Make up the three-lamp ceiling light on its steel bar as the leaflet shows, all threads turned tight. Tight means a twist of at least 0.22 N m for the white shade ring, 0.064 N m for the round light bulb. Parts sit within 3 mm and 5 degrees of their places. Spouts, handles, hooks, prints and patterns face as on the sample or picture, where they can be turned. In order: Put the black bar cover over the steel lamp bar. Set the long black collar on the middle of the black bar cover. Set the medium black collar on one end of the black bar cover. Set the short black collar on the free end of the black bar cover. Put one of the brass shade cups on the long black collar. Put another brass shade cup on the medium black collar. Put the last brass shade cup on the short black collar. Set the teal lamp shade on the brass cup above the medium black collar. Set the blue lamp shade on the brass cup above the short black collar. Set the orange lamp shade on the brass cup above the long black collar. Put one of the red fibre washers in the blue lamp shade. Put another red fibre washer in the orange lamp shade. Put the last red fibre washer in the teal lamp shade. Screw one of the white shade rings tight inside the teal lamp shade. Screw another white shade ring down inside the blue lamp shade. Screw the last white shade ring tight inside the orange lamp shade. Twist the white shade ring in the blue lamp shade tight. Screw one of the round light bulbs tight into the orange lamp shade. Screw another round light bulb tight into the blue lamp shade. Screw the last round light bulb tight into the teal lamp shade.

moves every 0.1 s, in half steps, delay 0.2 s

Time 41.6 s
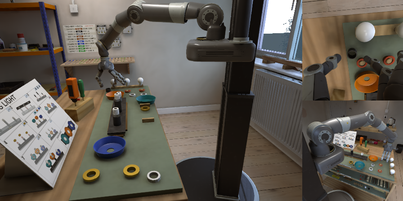C521 R421601605501600500600499497064t500455676i530624657m500542678r470624657e486483549

R498512500t500512500m500488500
R500504500t500504500m500499500
Rt500504499i500499502m500494498r500499501
Rt500508498i500495504m500487496r500496503
Rt500512497i500493506m500480494r500492507
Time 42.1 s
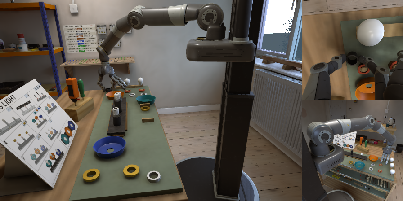C521 R421608605500600500600500497034t500470676i530624657m500527678r470624657e486489550

Rt500512497i500492506r500492506
Rt500512496i500492506r500492506
Ri500492506r500492506
Ri500492505r500492505
Ri500492505r500492505
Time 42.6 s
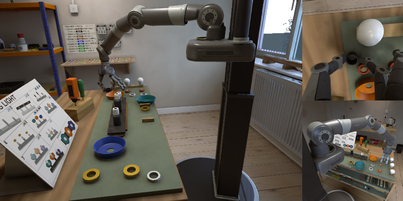C521 R421608605500600500600500497029t500472675i530615664m500524677r470615665e486489550

R500496500i500492505m500482494r500493504
R500480500i500492505r500492504
R503464493500498500500i500492504r500493504
R515452465500486500500i500492504r500494503
R528448433500472500500i500494503r500495502
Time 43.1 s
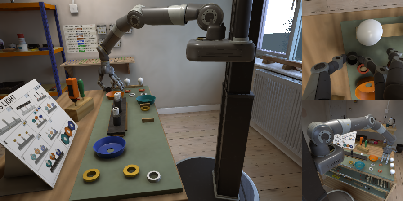C521 R421606605500600500600500497029t500472675i530603672m500524677r470603672e486487550

R539454407500464500500
R545462394500458498500r500497501
R549466392500456498500
R548466390500454498500
R548468390500456498500e530420457
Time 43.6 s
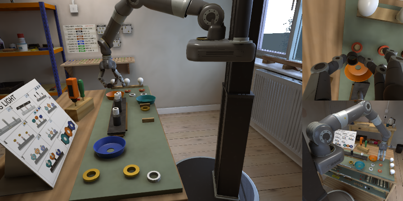C521 R429594586499600500597501524029t500472675i530595676m500524677r470595676e488461538

R546468390500456498500
R547468392498456498500
R547468392498456498500
R545468396500458498500
R542474403500460498500
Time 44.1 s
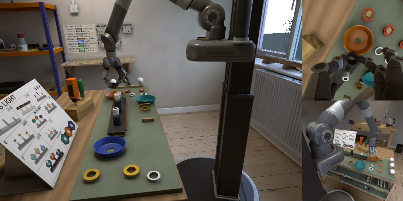C521 R442585556499600500578501562029t500472675i530595676m500524677r470595676e496438525

R530498431500472498500
R517522463500484498500
R506522487
hold
hold
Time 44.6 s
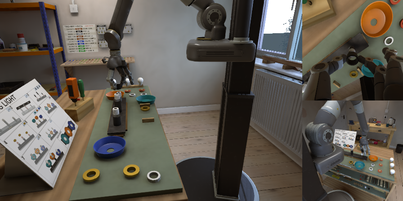C521 R452582534499600501555500583029t500472675i530595676m500524677r470595676e502429515

hold
hold
R498510500
R500520500
R500522500
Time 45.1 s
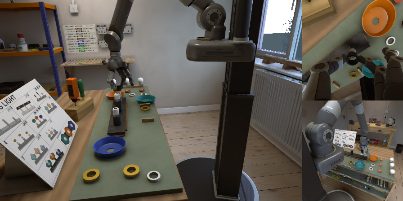C521 R452583534500600500555500583029t500472675i530595676m500524677r470595676e502430516

R498520500
R500528500
R500538500
R500546500
R500548500
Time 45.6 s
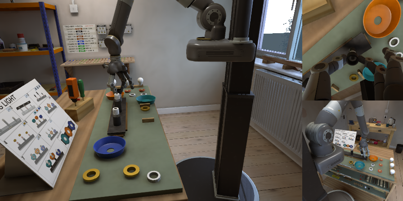C521 R452589534500600500555500583029t500472675i530595676m500524677r470595676e498435517

R500540500
R500526500
R500510500
R500502500
hold
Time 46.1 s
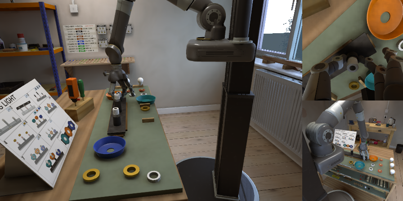C521 R452600534500600500555500583029t500472675i530595676m500524677r470595676e493443518

hold
R500502500t500506498m500491497
R500504500t500499500m500499500
Rt500498500m500501500
R500502500t500497500m500502500
R500500500t500497500m500503500
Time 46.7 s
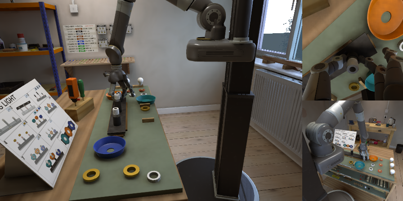C521 R452601534500600500555500583031t500471675i530595676m500525678r470595676e493443518

R500496500t500492500i500508496m500509500r500509496
R500482500t500484500i500517491m500517500r500517491
R500464500t500477500i500522486m500523500r500517490
R500440500t500475500m500525500r500516489
R508428497500502498500i500513490r500514489e537446492
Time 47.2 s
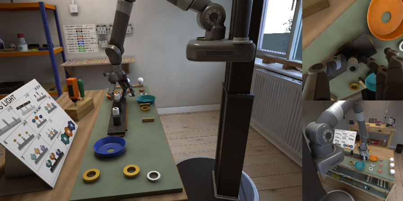C521 R452600534500600500555500583049t500463675i530603673m500535678r470603672e493442518

R537446480500514498500i500509493r500511492
R573478463500528500500r500507495
R596508449500536500500t500498500
R605524444500540498500i500501499
R607530444500542498500
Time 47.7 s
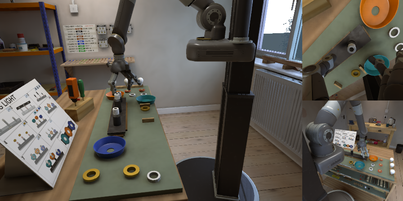C521 R460586530500600500564500577097t500439675i530623658m500559678r470624657e502429514

R601528446500540500500r500501499
R584522455500532500500
R560516469500522498500r500502498
R530510483500510498500
R509504495
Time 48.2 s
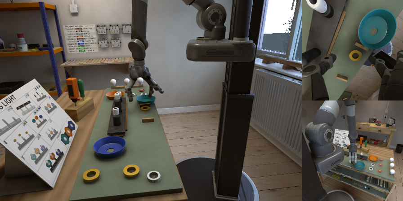C521 R487593515499600500588500548098t500438676i530624657m500560678r470623659e505427510

hold
hold
R500514500t500504500m500495500r500502498
R500530500t500512500m500488500
R500544502m500488500
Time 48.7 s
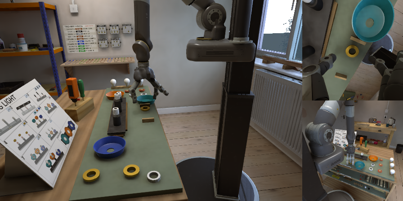C521 R491594513500600500590500544098t500438676i530624657m500560678r470623659e504427510

R498548502t500509500m500488500
R500542500t500507500m500488500
R500532500t500511500m500488500
R500518500t500511500m500488500
R500508500t500512500m500490500
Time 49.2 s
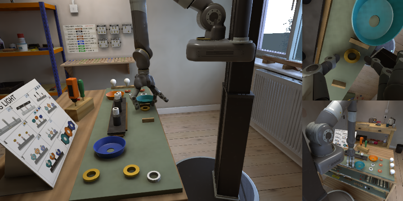C521 R491605513501600500590499544071t500450676i530624657m500544678r470622660e496437516

Rt500512500m500495500
Rt500505500m500495500
Rt500501500m500494499
Rt500506498i500494505m500486496r500499500
Rt500511497i500493506m500478494r500495504
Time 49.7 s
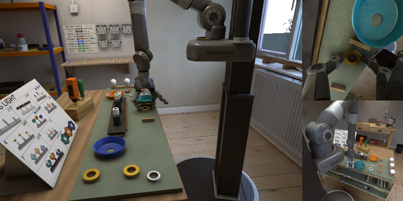C521 R491608513500600500590500544050t500462676i530624657m500534678r470622660e494440517

R500504500500502500500t500513497i500492506m500479494r500493506
Rt500514497i500492506m500478494r500494505
Ri500492506r500495503
R502500500i500492505m500479494r500496503
R502482500i500492505r500498501
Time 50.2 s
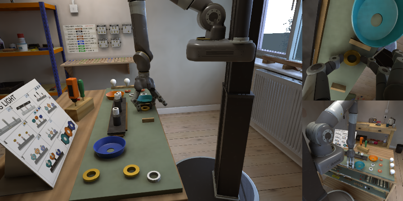C521 R491608513500600500590500544047t500462676i530613666m500532678r470610669e494440518

R500458500i500492505
R496424499i500492505
R489400494500498500500i500492504r500497502
R465394483500496500500i500493503r500495503e584418423
R439400471500492500500e576440424
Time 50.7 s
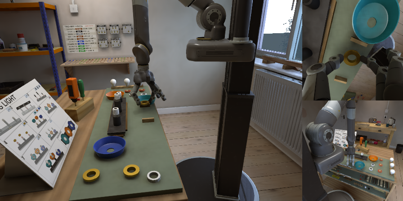C521 R491596513500600500590500544047t500462676i530602673m500532678r470608670e501431513

R415422462500490498500i500496502e548470428
R398444455500490498500r500498501e519496440
R392456451502488500500e501510453
R400464454502488500500
R429490468500492500500r500498501
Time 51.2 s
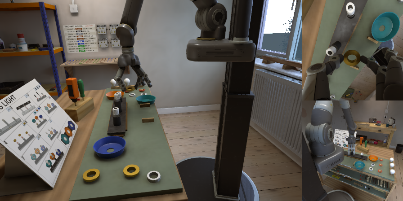C521 R470574503500600500586500551047t500462676i530595676m500532678r470603673e517418495

R459516482
R483518492498498502500
R496506499r500498501
hold
hold
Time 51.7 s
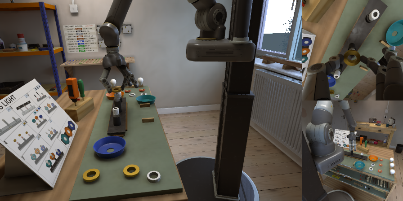C521 R456573497500600500583500556047t500462676i530594676m500532678r470601674e512423489

R500510500
R500520500
R502522502
R500522502
R500526500
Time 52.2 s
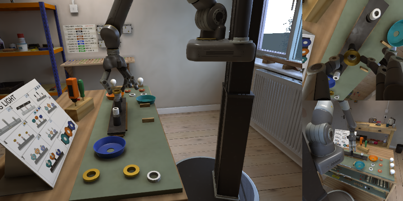C521 R456576497500600500583500555047t500462676i530594676m500532678r470599675e511424489

R500532500
R500530500
R500522500
R500510500
hold
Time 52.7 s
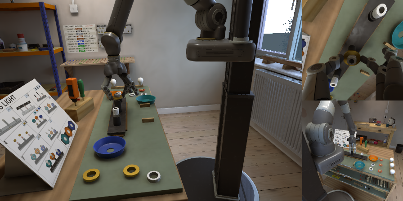C521 R456584497500600500583500556047t500462676i530594676m500532678r470599675e506429489

hold
R500502500t500510498m500484496r500499500
R500504500t500504499m500494499
R500504500t500499500m500501500r500501500
Rt500498500m500502500r500501500
Rt500497500m500503500
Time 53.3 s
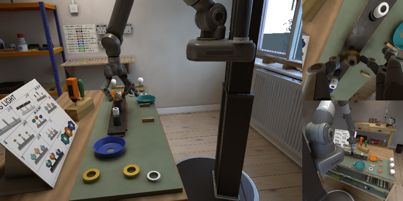C521 R456585497500600500583500556048t500462676i530594676m500533678r470598675e505430489

R500496500t500496500m500503500
R500484500t500488500i500515492m500513500r500512493
R502470498t500481500i500517491m500521500r500518488
R506452483500498500500t500481500i500517490m500521500r500517488
R509446462500496500500t500488500i500516489r500513490
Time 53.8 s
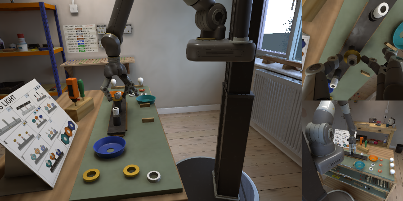C521 R456584497500600500583500556060t500456676i530597675m500539678r470602673e506429489

R516474429502492500500t500494500i500513490r500509493
R523506397502488498500i500510492
R525522383500488498500r500502498
R527524381500488500500m500501500r500502498
R527522385500486502500e518518443
